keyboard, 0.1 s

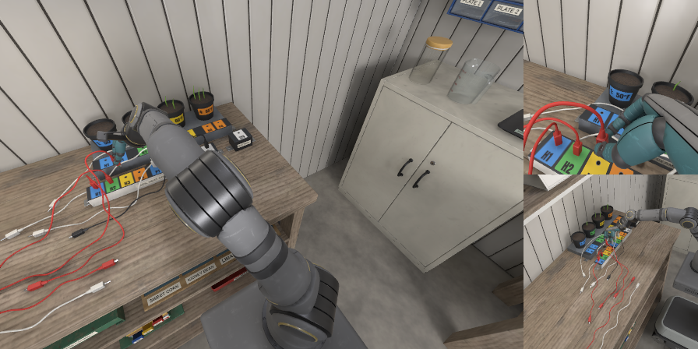R -400 452 453, -48 82 -30, -52 1 85, 0, tips 13 31 104, 13 50 105, 5 38 53. Base. Head -30 49. Camera 571, 0 75 66, 100 0 0

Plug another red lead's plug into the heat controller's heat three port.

> a1 f8 w1 k1 j1 x1
